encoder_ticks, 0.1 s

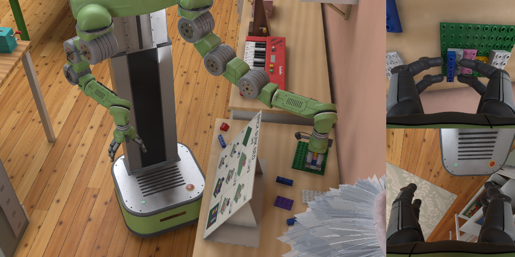R joints -22 -62 25 130 36 -112 -31, 159 -165 642, 0 0 -100, 0 100 0, 126, tips 18 -74 147, 18 74 147, -18 74 147, -18 -74 147. L joints 29 48 18 33 138 123 69, 605 483 759, -1 -1 -100, -77 64 0, 27, tips 17 23 130, 18 -20 130, -18 -21 130, -18 21 130. Torso joints 567. Base. Camera 1611 -382 2109, -69 25 -68, 36 93 -2
1794,1339,2329,3523,2462,775,1693,126,18,-74,147,18,74,147,-18,74,147,-18,-74,147,2374,2589,2254,2419,3615,3444,2837,27,17,23,130,18,-20,130,-18,-21,130,-18,21,130,567,0,0,2048

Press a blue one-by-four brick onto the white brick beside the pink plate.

1794,1338,2328,3523,2461,777,1693,126,18,-74,147,18,74,147,-18,74,147,-18,-74,147,2365,2479,2391,2459,3543,3551,2687,60,17,41,143,18,-38,142,-18,-39,142,-18,42,143,567,0,0,2048
